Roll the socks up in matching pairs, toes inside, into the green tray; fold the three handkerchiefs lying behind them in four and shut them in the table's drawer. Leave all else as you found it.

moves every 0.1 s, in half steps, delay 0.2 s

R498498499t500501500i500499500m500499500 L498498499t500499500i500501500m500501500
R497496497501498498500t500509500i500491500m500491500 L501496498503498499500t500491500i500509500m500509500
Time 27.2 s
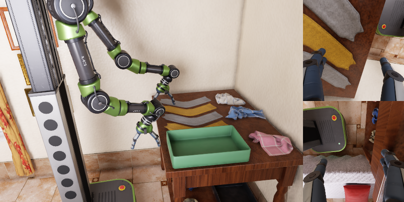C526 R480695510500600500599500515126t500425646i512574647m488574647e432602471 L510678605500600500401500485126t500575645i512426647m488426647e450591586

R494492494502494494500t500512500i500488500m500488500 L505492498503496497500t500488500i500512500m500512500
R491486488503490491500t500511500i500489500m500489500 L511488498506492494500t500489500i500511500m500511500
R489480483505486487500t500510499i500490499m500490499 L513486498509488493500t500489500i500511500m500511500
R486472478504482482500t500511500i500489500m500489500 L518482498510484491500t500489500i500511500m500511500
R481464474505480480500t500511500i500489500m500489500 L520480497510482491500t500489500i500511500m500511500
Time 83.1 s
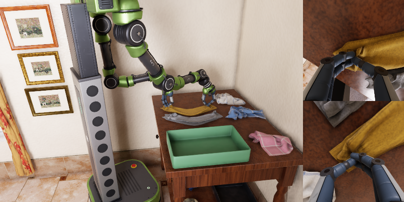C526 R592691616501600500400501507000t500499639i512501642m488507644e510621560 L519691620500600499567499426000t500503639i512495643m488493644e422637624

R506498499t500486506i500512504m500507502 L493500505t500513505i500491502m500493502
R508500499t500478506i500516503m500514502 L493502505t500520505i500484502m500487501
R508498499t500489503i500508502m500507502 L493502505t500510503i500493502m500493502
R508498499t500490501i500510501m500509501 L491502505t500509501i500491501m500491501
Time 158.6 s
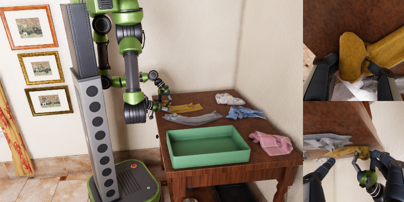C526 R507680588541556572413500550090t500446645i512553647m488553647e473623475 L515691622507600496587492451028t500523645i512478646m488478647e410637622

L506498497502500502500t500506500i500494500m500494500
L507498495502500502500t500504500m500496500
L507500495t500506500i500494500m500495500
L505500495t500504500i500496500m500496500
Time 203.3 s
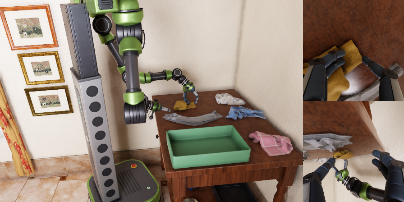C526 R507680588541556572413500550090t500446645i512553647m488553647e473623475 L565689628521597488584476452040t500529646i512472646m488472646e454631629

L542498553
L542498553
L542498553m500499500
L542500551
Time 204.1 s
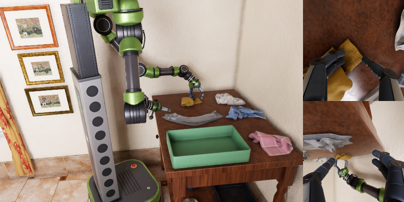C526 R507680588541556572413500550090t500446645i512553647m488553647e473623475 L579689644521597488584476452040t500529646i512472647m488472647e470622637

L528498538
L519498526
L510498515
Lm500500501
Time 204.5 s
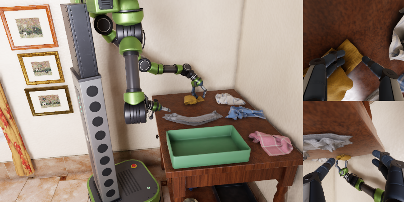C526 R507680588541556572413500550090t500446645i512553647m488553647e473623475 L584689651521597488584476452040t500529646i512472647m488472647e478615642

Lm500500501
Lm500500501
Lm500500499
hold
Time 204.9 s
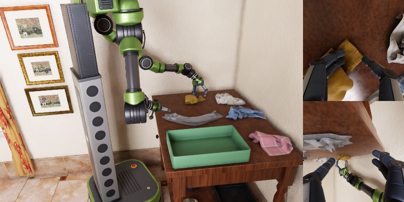C526 R507680588541556572413500550090t500446645i512553647m488553647e473623475 L586689653521597488584476452040t500529646i512472647m488472647e481612643

hold
hold
hold
Lm500499501
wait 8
Lm500501500
Lm500501500
Lm500500499
Lm500499500
Lm500499500
hold
hold
R504494498498500504500t500498500i500501500m500501500 L498486500
R510490497493500505500 L498472500
R519482494489500507500 L496454498
R525478493485500508500i500501500m500501500 L495440495
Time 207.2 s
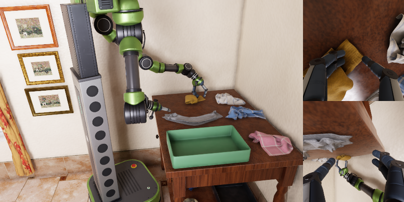C526 R507680588541556572413500550090t500446645i512553647m488553647e473623475 L586689653521597488584476452040t500529646i512472647m488472646e481613643

R533476490481500510500 L493432495
R540476489478500511500 L491428495
R544476487476500513500 L486438496500504502500
R546478487474500515500 L484448496502506502500
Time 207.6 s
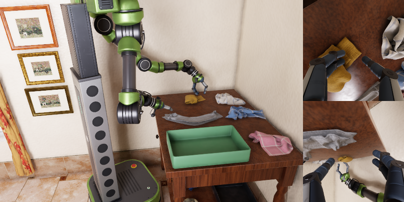C526 R511678587538563567413500550092t500445645i512554647m488554647e465623475 L586681652521597488584476452040t500529646i512472647m488472646e478615642

R544480485472500515500 L478458497502510504500
R544482487472498515500 L470464496503512504500
R542486485472498515500 L462468495503514504500
R542490487472500515500 L455470492503514504500
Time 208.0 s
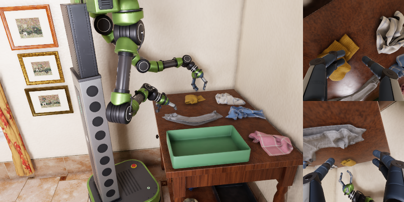C526 R518675585533574558413500550092t500445645i512554647m488554647e453625481 L584673652520597489583477450040t500529646i512472647m488472646e475617641

R540492487472500517500 L447470491503516504500
R540494487472500517500 L439474491503516504500
R540496487472500517500 L431474490503516504500
R538498486472500515500 L425478489503514506500
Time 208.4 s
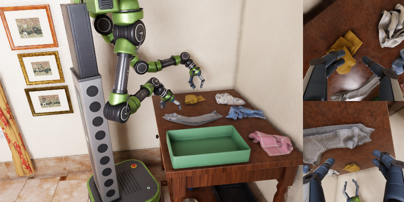C526 R525673583526585547413500549092t500445645i512554647m488554647e450629491 L578668651517598489580480443040t500529646i512472647m488472646e472620640

R538502486472500515500 L417478488503514506500
R538506486472500515500 L411480487503514506500
R540514487472500515500 L401482484503514504500
R540520487472500515500 L395484483503514504500
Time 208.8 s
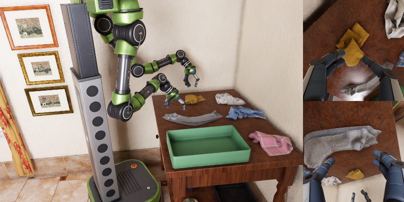C526 R531673580518592534413499549092t500445645i512554647m488554647e453633502 L567664649514599490576483437040t500529646i512472647m488472646e465625639

R536526486472500515500 L387486482503514504500
R532530488472500515500 L383488482503514506500
R525534491474500515500 L379490481503514506500
R517538494474500513500 L377492481503514506500
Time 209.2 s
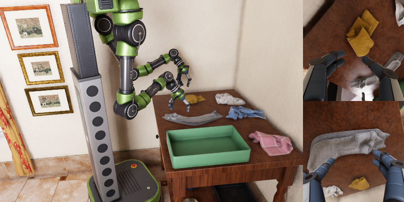C526 R537676578510598519413500549092t500445645i512554647m488554647e459636512 L551662647511599491571486431040t500529646i512472647m488472646e454630636

R510544497478500511500 L381494481503514504500
R504546500483500508500 L391496483503512504500
R500546500489500507500 L409498485502510504500
R500540500493502505500 L427498487502508504500
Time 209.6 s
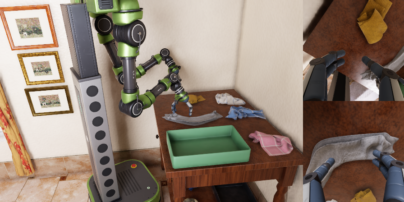C526 R540682576503600506413500549092t500445645i512554647m488554647e465637519 L533661644508599492566489426040t500529646i512472647m488472646e440635632

R500528500 L451498492
R500514500498500502500
hold
hold
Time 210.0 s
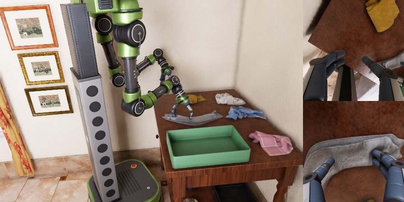C526 R540689576499600501413499550092t500445645i512554647m488554647e467637521 L520660642506600493562491422040t500529646i512472647m488472646e431637628

R498500498
hold
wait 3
L500500498
R500498498
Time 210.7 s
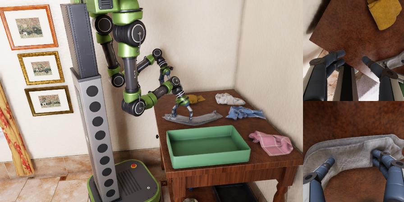C526 R540690576499600500413499549093t500445645i512554647m488554647e467637521 L519660642505600493562491422040t500529646i512472647m488472646e431637628

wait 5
R498500500
R498502500
R498504500
R498504500
R498504500
R498504500
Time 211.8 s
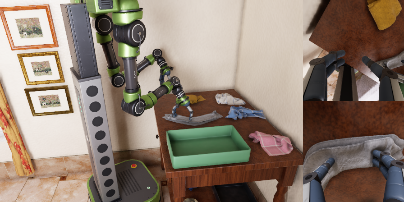C526 R540690576499600500413499549093t500445645i512554647m488554647e467637522 L519661642505600493562491422040t500529646i512472647m488472646e431637628

R498506498
hold
R498506498
hold
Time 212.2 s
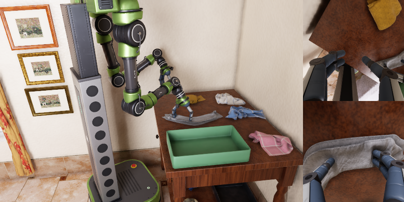C526 R540691576499600500413499549093t500445645i512554647m488554647e467637521 L519661642505600493562491422040t500529646i512472647m488472646e431637628

hold
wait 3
L497502506502500500500
L496504514504500502500
Rt500499500 L495508522505500505500
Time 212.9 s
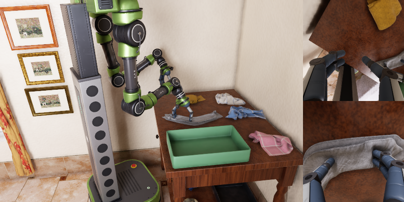C526 R540691576499600500413499549093t500445645i512554647m488554647e467637521 L519661642505600493562491422040t500529646i512472647m488472646e431637628

L495510526505500505500
L494512530507500505500
Ri500500499 L494512530507500505500
L495512528507500505500
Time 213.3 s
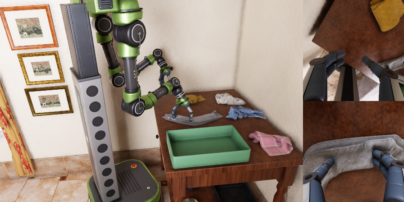C526 R540691576499600500413499549093t500444645i512554647m488554647e467637521 L519662645504600495562494422040t500529646i512472647m488472646e431637629

L495510524505502505500
Ri500501500 L496506518
hold
L498500504502500500500
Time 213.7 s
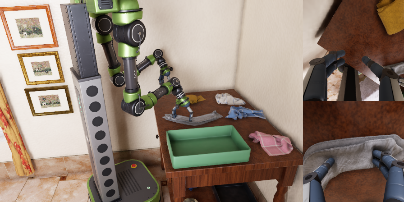C526 R540691576499600500413499549093t500444645i512554646m488554647e467637521 L518664649501600499562498422040t500529646i512472647m488472646e432636629

Rm500501499
hold
Ri500500501
R498502500
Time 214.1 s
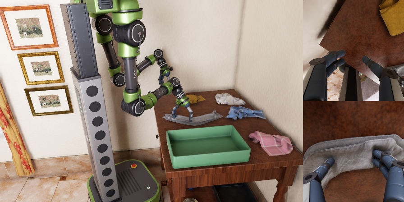C526 R540691576499600500413499549093t500444645i512555646m488555647e467637521 L518664651500600500562500422040t500529646i512472647m488472646e433636630

R498502504500502500500
R495502509500504500500m500500501
R494502515500508500500
R491502523500510500500i500499500
R490502529500512498500
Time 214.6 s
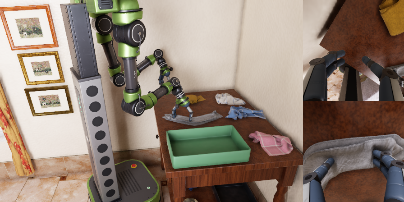C526 R540691577499600500414499550094t500443645i512555647m488555646e467637522 L518664651500600500562500422040t500529646i512472647m488472646e433636630

R488502533500514498500
R488502535500516500500t500501500
R486502535500516500500i500501500
R487502537500516500500
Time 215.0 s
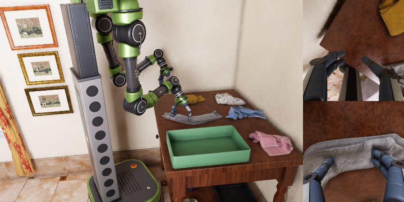C526 R539691581500600500417500556094t500443645i512554647m488555647e469637524 L518664651500600500562500422040t500529646i512472647m488472646e433636630

R487502537498514500500
R487502537498516500500
R487502537498516500500
R485502537500516498500t500502500
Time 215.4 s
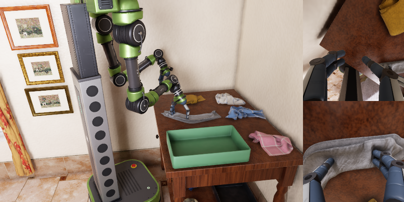C526 R537691587500600500422500562094t500444645i512554647m488555647e472637527 L518664651500600500562500422040t500529646i512472647m488472646e433636630

R487502537500516498500t500502501
R486502535500516498500
R488502535500516500500i500501500
R488502535500514500500
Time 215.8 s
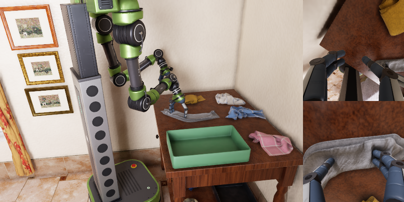C526 R535691592500600500427500569093t500445646i512554647m488555647e475637532 L518664651500600500562500422040t500529646i512472647m488472646e433636630

R487502537500514500500
R488502535498514500500t500501500
R488502531498514500500
R489502527500512500500i500501500
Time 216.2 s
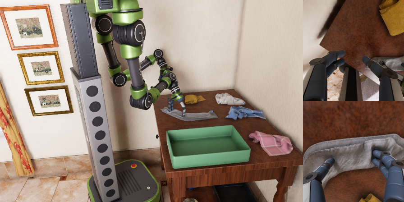C526 R534691597500600500433500574093t500445646i512554647m488555647e477636536 L518664651500600500562500422040t500529646i512472647m488472646e433636630

R491504521500510500500
hold
hold
Rt500500499
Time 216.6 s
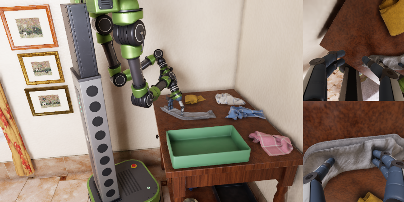C526 R533691601500600500438500578093t500445646i512554647m488555647e479636540 L518664651500600500562500422040t500529646i512472647m488472646e433636630

hold
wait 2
R496488498
R495474495
R491458493t500501501
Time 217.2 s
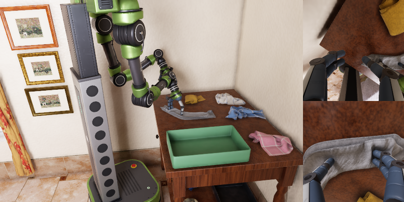C526 R532691602500600500438500579093t500444645i512555647m488555647e479636541 L518664651500600500562500422040t500529646i512472647m488472646e433636630

R489446491500500498500t500502501
R484444486504498497500i500498500m500498500 L498498498
R480450483511494491500t500501500
R472460480518490488500
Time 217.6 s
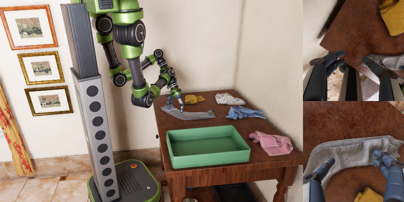C526 R531685601500600500438500579092t500446646i512555647m488555647e478636540 L518664651500600500562500422040t500529646i512472647m488472646e433636630

R466468478522488483500
R460472477525488481500
R455476474526488481500
R453478476526486481500
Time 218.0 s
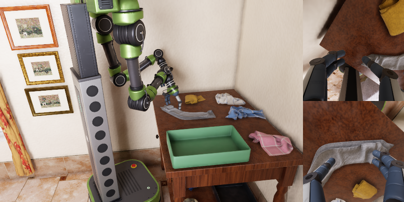C526 R528679599507599509434498575090t500446646i512553647m488553647e474637533 L518664651500600500562500422040t500529646i512472647m488472646e433636630

R451482476528486481500
R453484476529486479500
R453488476529486479500
R455492476529486479500
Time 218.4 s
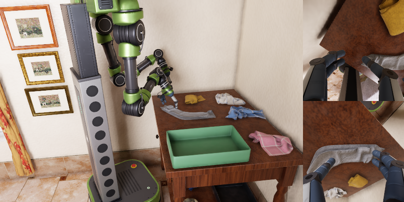C526 R521676595516596524429494570090t500446646i512553647m488553647e467637518 L518664651500600500562500422040t500529646i512472647m488472646e433636630

R458494479528486481500
R464498480527488479500
R468500482527488479500
R470504482527488477500
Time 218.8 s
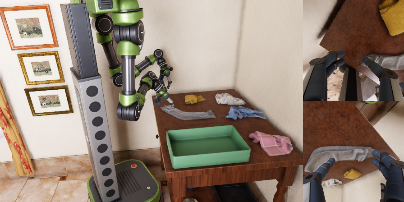C526 R514674592524589539423492563090t500446646i512553647m488553647e463634502 L518664651500600500562500422040t500529646i512472647m488472646e433636630

R472508482527490477500
R472512482525490475500
R474516485525490475500
R476518485525490475500
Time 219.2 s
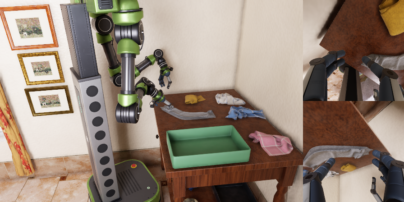C526 R510675590531579553419494558090t500446646i512553647m488553647e463629488 L518664651500600500562500422040t500529646i512472647m488472646e433636630

R479520487525490477500
R481520488523490479500
R485520490521492480500
R487518492516494484500
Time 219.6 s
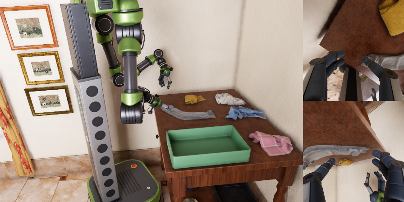C526 R507677588538567564415497553090t500446646i512553647m488553647e469625478 L518664651500600500562500422040t500529646i512472647m488472646e433636630

R491514495514494488500
R493510495
hold
hold
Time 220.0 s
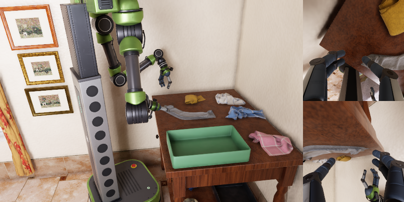C526 R505680587541557571413500550090t500446646i512553647m488553647e475623475 L518664651500600500562500422040t500529646i512472647m488472646e433636630

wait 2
L497506492i500501500
L496512481498500500500t500495499i500504499m500503500
L494524467496500498500t500498500i500502500m500502500
L491530457t500494499i500505499m500504499
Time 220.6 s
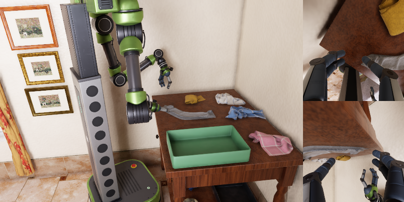C526 R505681587541556572413500549090t500446646i512553647m488553647e476622474 L518664651500600500562500422040t500529646i512472647m488472646e433636630

L488536450495500495500t500501500i500499500m500501500
L488538446i500499500
L488540446495500495500
L490540446495500495500
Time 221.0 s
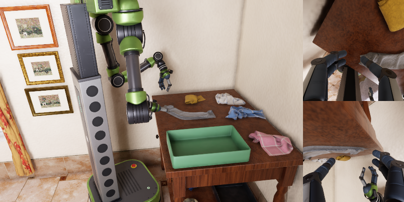C526 R505681587541556572413500549090t500446646i512553647m488553647e476622474 L517668645501600498562498422032t500525645i512476646m488475646e429637627

L490542446495500495500
L490540446495500495500
L488540446
L490538448495500495500
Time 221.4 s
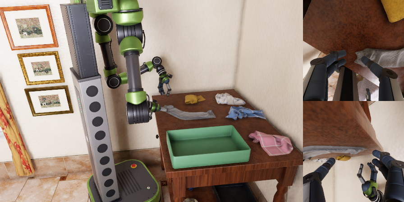C526 R505681587541556572413500549090t500446646i512553647m488553647e476622474 L516675636504600495562494422036t500527645i512474646m488474646e423637625

L489534454
L492528463
L495518475
hold
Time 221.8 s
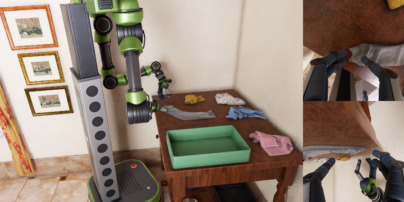C526 R505681587541556572413500549090t500446646i512553647m488553647e476622474 L514681628505600493562491422036t500527645i512474646m488474646e418637623

hold
hold
L498500500498500500500
hold
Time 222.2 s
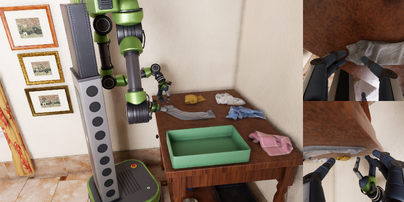C526 R505681587541556572413500549090t500446646i512553647m488553647e476622474 L514683625506600492562490422036t500527645i512474646m488474646e416637623

hold
hold
L506504497t500505500i500495500m500495500
L511510491500498498500
L513512490t500510500i500489500m500489500
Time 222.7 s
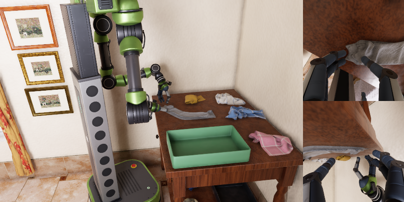C526 R505681587541556572413500549090t500446646i512553647m488553647e476622474 L514683625506599492562490422036t500527645i512474646m488474646e416637623

L511510489498500496500t500504500i500496500m500496500
L509508491497500496500t500509500i500490500m500490500
L507506491495500495500t500504500i500496500m500496500
L505506493t500510500i500490500m500490500
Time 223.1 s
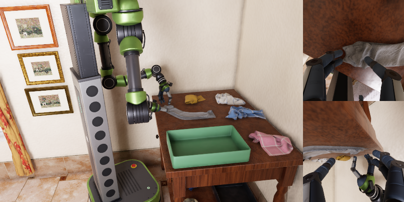C526 R505681587541556572413500549090t500446646i512553647m488553647e476622474 L516685624507599492562489422052t500535645i512466646m488466646e417637623

L503506492496500498500t500503500i500497500m500496500
L505506493496500498500t500509500i500491500m500491500
L505506491t500503500i500496500m500496500
L505506491496500498500t500509500i500491500m500491500
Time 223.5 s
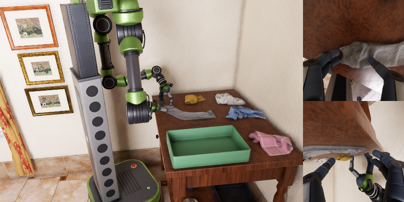C526 R505681587541556572413500549090t500446646i512553647m488553647e476622474 L517686622509599489562486423067t500543645i512459647m488458647e417637623

L505506491t500503500i500497500m500497500
L505506493498500498500t500509500i500491500m500491500
L505506493
L503508494504500500500
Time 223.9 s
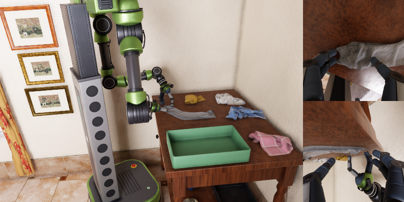C526 R505681587541556572413500549090t500446646i512553647m488553647e476622474 L518687621510599488562484423081t500550645i512451647m488451647e418637623

L500510496507500505500t500501500i500499500m500499500
L500512498513500510500
L498512500513500512500t500497500i500503500m500503500
L498510502511500509500t500492500i500505500m500505500
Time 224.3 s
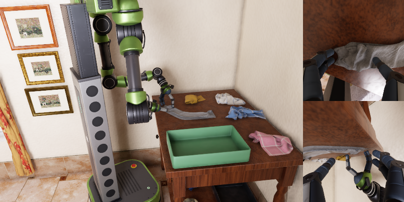C526 R505681587541556572413500549090t500446646i512553647m488553647e476622474 L519689620509599490562486423093t500556645i512446647m488445647e418637623

L495506505t500496500i500502500m500503500
L495502505t500494500i500504500m500504500
L493500507t500485500i500512500m500512500
L493500507t500497500i500505500m500504500
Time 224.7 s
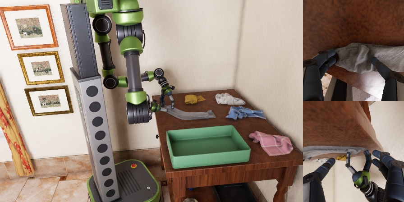C526 R505681587541556572413500549090t500446646i512553647m488553647e476622474 L519690621504600495562494422084t500550645i512449647m488449647e420637624

L493500507498500498500t500490500i500507500m500508500
L493498507t500503500i500501500m500501500
L493498507t500499500i500503500m500503500
L493498507
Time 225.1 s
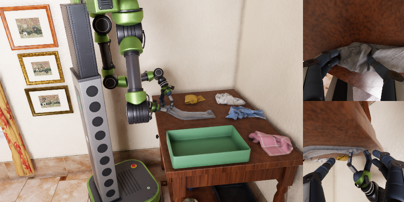C526 R505681587541556572413500549090t500446646i512553647m488553647e476622474 L518691622504600495562493422067t500541646i512457647m488457647e420637623

L493500507t500497500i500504500m500504500
L493500507498500500500t500496500i500503500m500503500
L491500507t500487498i500509499m500509499
L491500507498500498500t500498500i500502500m500502500
